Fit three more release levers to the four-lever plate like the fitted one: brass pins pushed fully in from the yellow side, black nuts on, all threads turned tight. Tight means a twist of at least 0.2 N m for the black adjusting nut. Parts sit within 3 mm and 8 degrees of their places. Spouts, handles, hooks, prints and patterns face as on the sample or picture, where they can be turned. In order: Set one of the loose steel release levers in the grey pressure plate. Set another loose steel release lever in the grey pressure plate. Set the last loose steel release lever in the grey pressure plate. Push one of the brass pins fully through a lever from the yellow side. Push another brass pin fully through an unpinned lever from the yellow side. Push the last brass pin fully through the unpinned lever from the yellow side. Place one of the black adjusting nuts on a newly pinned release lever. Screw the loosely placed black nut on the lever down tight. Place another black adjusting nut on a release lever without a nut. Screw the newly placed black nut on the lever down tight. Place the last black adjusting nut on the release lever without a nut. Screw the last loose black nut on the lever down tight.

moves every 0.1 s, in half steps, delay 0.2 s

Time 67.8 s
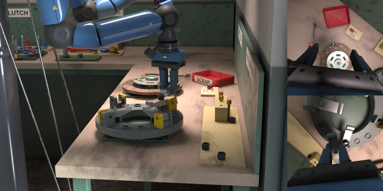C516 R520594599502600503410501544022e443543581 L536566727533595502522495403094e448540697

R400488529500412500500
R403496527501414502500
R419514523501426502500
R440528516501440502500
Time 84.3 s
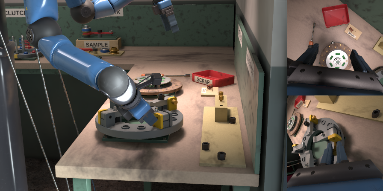C516 R508604560540565565554541426015e434543579 L535565725533594502521495402094e448540696

R519520524501502497500
R520520525
hold
hold
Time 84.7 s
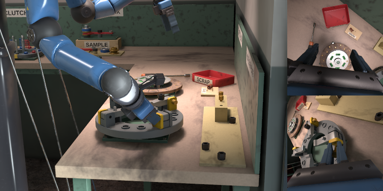C516 R510604562541563565553541426015e434543580 L535565726533594502521495402094e448540696

hold
R502520512
R488522502500500500516
R488520502
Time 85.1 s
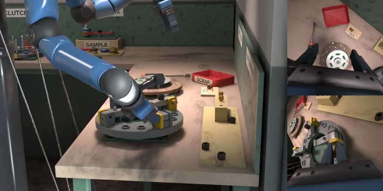C516 R510604562542563565554541426014e434543580 L535565726533594502522495402094e448540696

R494514506
R498512505
hold
hold
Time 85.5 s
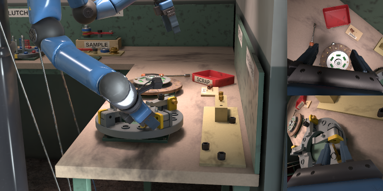C516 R508607563541563566554542427030e434543581 L536566727533595502522495403094e448540697

hold
hold
hold
hold
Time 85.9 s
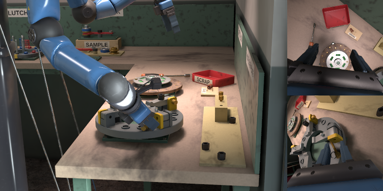C516 R508607562541563565554541426030e434543580 L536566726533594502522495403094e448540696

R497500499496496502500
R494500497493488504500
R491502496487482505500
R490502494483478507500
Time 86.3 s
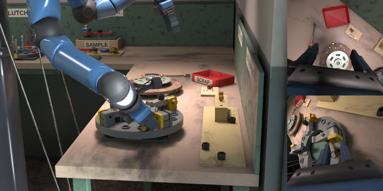C516 R507607562539565565555540427030e433543580 L536566726533595502522495403094e448540696

R490500494481476508500
R490500494482476509497
R490500494482476509500
R493498490481474508500
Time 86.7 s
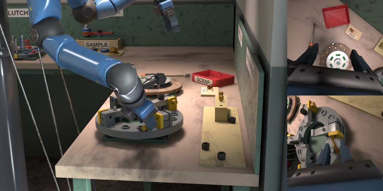C516 R505608561525575562565534432030e435543579 L536566726533595502522495403094e448540696

R494498489481474508500
R494498489484476508500
R495498491484476508500
R495498491483478507500
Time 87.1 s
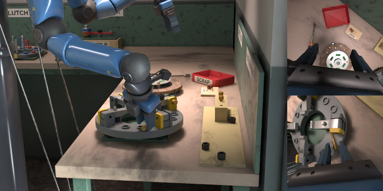C516 R504607559509584554575530441027e437543577 L536566726533595502522495403094e448540696

R495498491485482506500
R496498493489486506500
R498498496495492503500
hold
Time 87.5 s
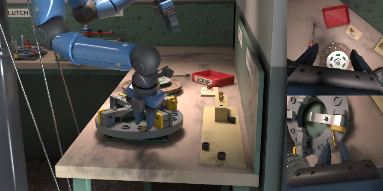C516 R503607557498589545582528449027e439543576 L536566726533595502522495403094e448540696

hold
R498506501
R496512502
R494516501
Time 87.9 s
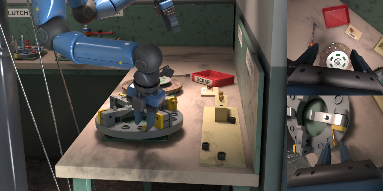C516 R503607557495590542583527452027e440543576 L536566726533595502522495403094e448540696

R494518501
R494516501
R496510502
R498504501
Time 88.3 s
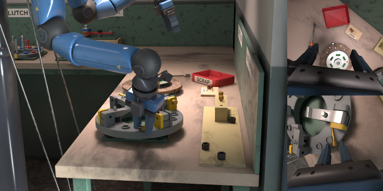C516 R502610557495590543583528452027e439543576 L536566726533595502522495403094e448540696

hold
R500500500500500500473
hold
R500500500
hold
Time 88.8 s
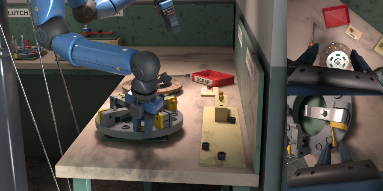C516 R501612557495590543583527452027e439543576 L536566726533595502522495403094e448540696

hold
hold
hold
hold
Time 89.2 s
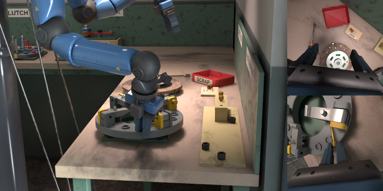C516 R501612557495590543583527452014e439543576 L536566726533595502522495403094e448540696

R494496494
R488492486500502500500
R482490480502506499500
R482488478503512501500
R481488485505520502500
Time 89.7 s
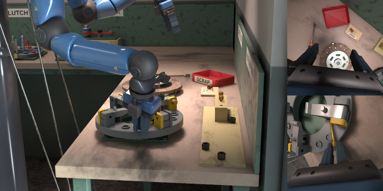C516 R499611555496590543583527451014e439543576 L536566726533595502522495403094e448540696

R483488493507528501500
R487490498506532499500
R491490500508532498500
R496492502509532500500
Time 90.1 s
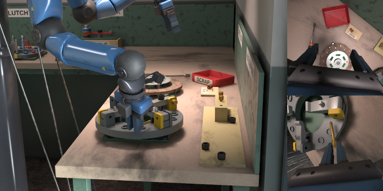C516 R496608552502589546575530440014e436543578 L536566726533595502522495403094e448540696

R501494502507530501500
R506496503504520500500
R507498505502510499500
R505500504
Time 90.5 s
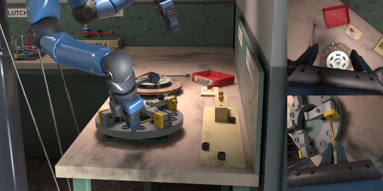C516 R495607552515586550557534425014e433543581 L536566726533595502522495403094e448540696

hold
R500500500502500499500
hold
hold
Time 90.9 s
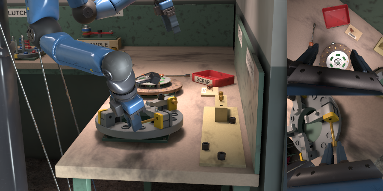C516 R496607553516585550555534424014e432543581 L536566726533595502522495403094e448540696

hold
R504498503
R507498505499500503500
R507500505
R507500505500500500500
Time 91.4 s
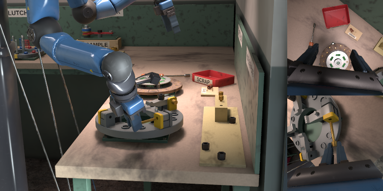C516 R496607553517585550555534424014e433543581 L536566726533595502522495403094e448540696

R508498507
R507498505
hold
R504500503
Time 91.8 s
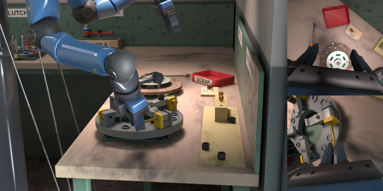C516 R498607555516585550555535424014e433543581 L536566726533595502522495403094e448540696

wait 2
R506500503
R510500506
R514500509
R515500510
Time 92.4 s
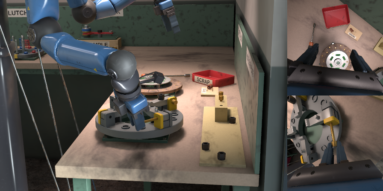C516 R498607555515585550555535424014e433543581 L536566726533594502522495402094e448540696

R517500511
R518500513
R518500513
R518500513
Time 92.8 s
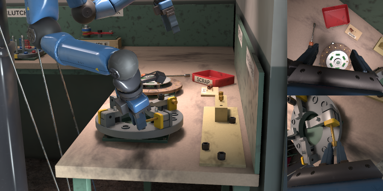C516 R500606556515586550554535424014e433543580 L536566726533594502522495402094e448540696

R518500513
R518500513
R518502513
R518502513
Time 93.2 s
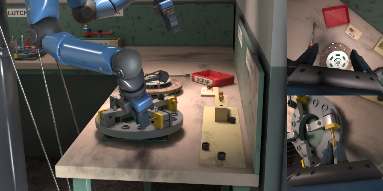C516 R501606557515586549554535424014e433543580 L536566726533594502522495402094e448540696

R518500513
R518500513
R518500513
R518500513
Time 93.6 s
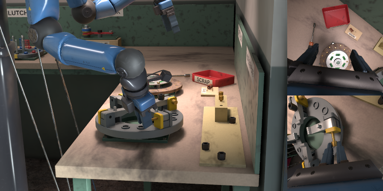C516 R504606559515586549554535424014e434543580 L536566726533594502522495402094e448540696

R518500513
R518500513
R518500513
R518500513
